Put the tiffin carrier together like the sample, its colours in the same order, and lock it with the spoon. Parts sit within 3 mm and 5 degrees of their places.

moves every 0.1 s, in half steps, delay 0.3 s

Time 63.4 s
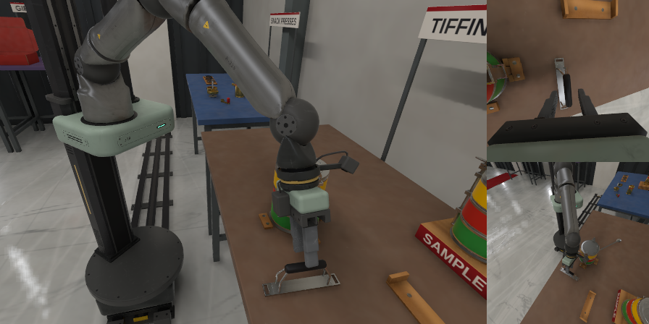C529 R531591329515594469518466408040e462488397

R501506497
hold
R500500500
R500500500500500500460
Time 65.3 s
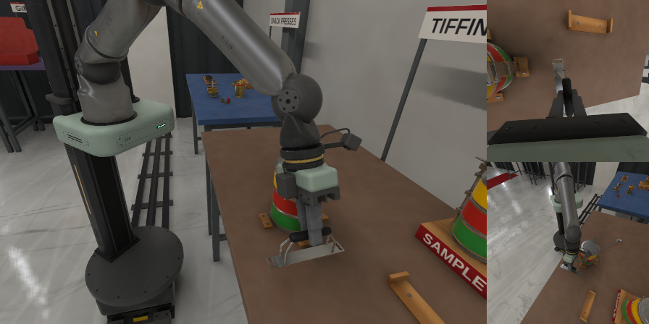C529 R533578331519593470531465411015e458481397

R504428539500464500500
R504446539500464500500
R506466538500462500500
R505482536500462500500
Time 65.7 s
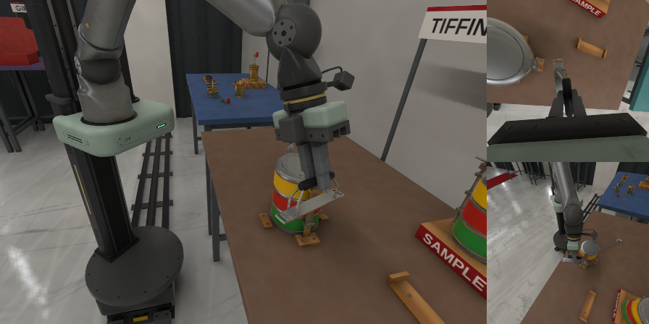C529 R534556339527594477555466424015e447469399

R504496539500462500500
R504500539502462499500
R503500537502464499500
R503502537500464500500
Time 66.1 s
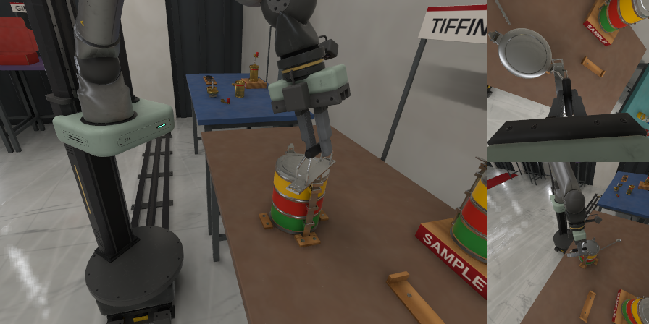C529 R535548348532594486574466443015e441464399

R504502539500462500500
R501502538500462500500e494502494
R501504538500464500500
R502502540500464500500
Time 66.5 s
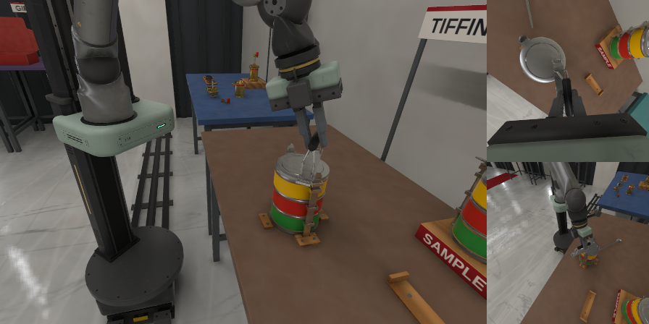C529 R536548357535594496588465466015e438464397

R500504537500462500500
R500504537500462500500
R502504536500468500500
R501502530501474502500
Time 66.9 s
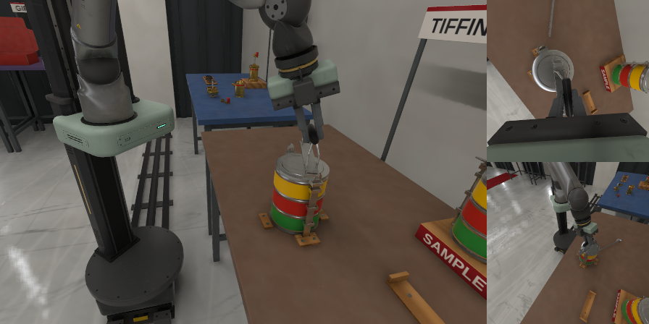C529 R536549365535594506594465493015e437464395

R500502521503480501500
R501502513502486499500
hold
hold
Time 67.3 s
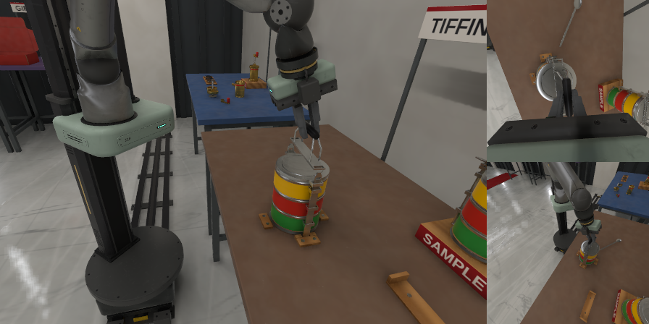C529 R536549374532594515592466519015e436467393

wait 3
R500502500
R501504502
R501508502500498500500
R500512500
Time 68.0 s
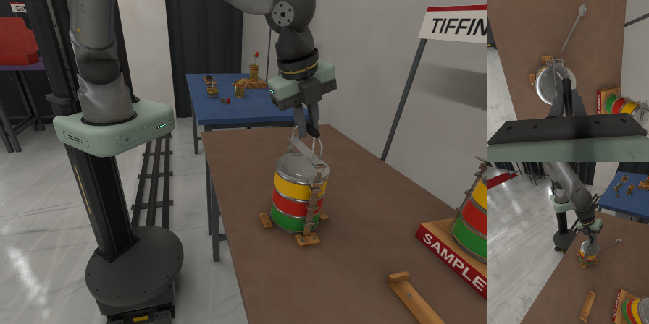C529 R536550375531593517591465522015e436467392

R500518500
R498520501
R498522501
R500522500
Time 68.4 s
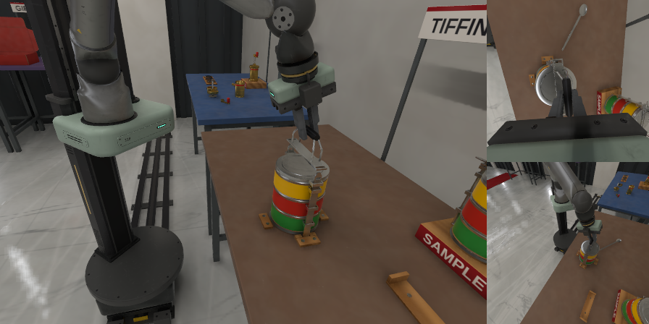C529 R537552375531593517591465523015e437468392

R502518499
R500512500
R500508500
R500504500500500500519
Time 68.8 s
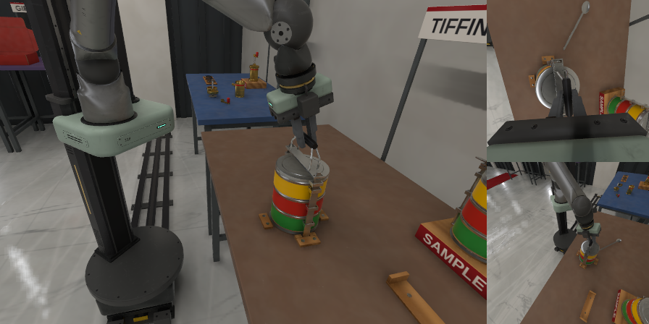C529 R537556375531593517591465523015e437469391

hold
hold
hold
hold
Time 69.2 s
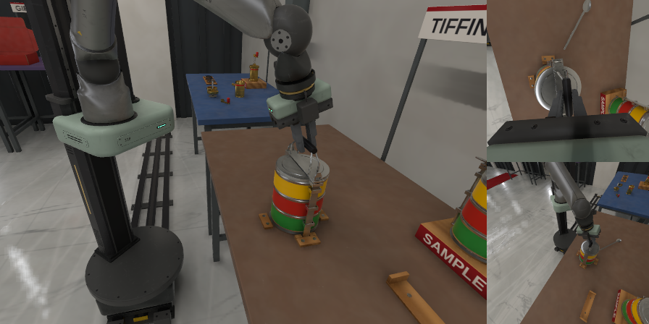C529 R537558375531593517591465523029e438470390

hold
R496492498
R494480497
R492466502501502502500
R494458510504504502488
R503458529506508503500
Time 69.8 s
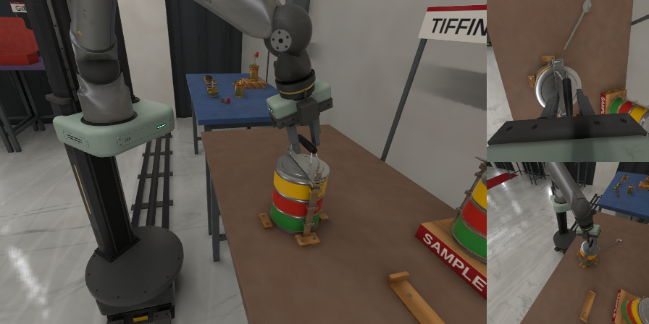C529 R536558375531593517591465523034e438470390

R510464550510512506500
R521484573514516508500
R530506584517518509500
R533526589518520511500
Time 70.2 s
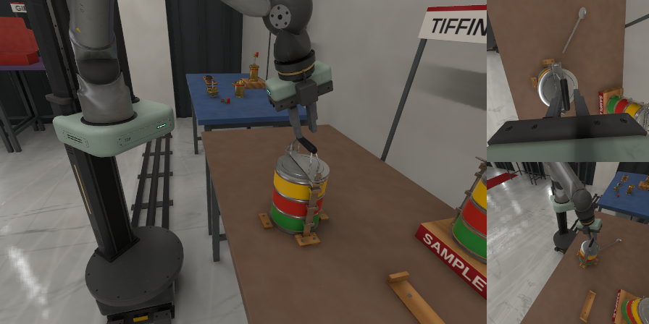C529 R535549377530593519592466519022e436466393

R534542591518520511500
R533552589516518512500
R531556586514518513500
R532556583511518512500
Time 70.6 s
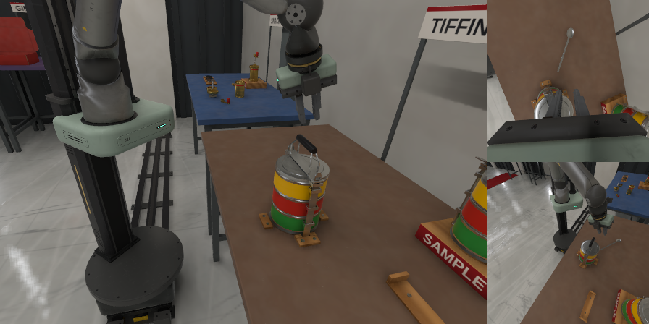C529 R541550395527593526596472502022e442466398

R531560582511518512500
R529568578511518512500
R528572572510516513500
R526574568509514511500
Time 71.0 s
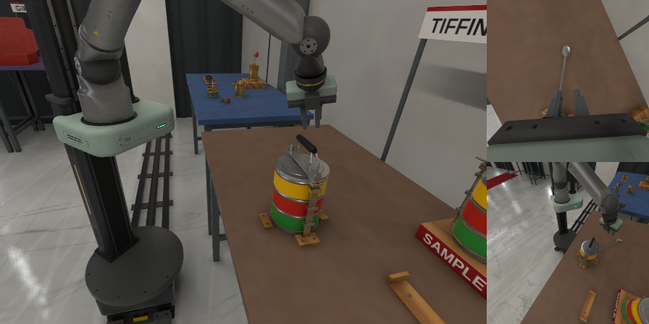C529 R549562415523592532597481485022e453471403

R523576563509514511500
R519566554506512510500
R517552541504508507500
R509532527502506503500
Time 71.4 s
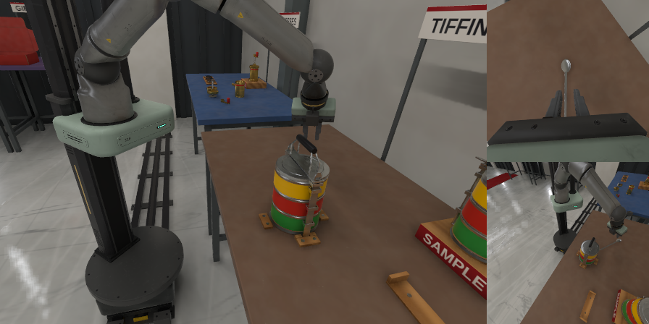C529 R556580433518591538595494471022e468484409

R505516513501504502500
R501506506
hold
hold
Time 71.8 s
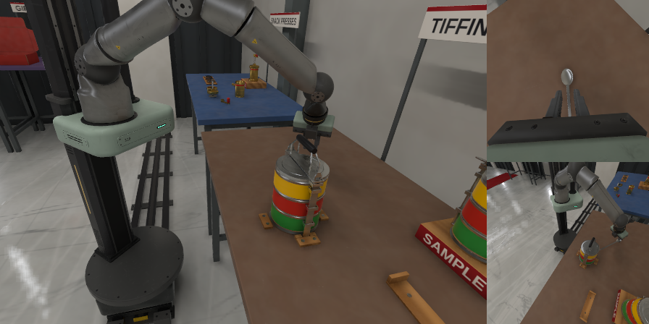C529 R559590441515591539594499465022e472489411

R500508500
R500520500
R500532500
R498542501
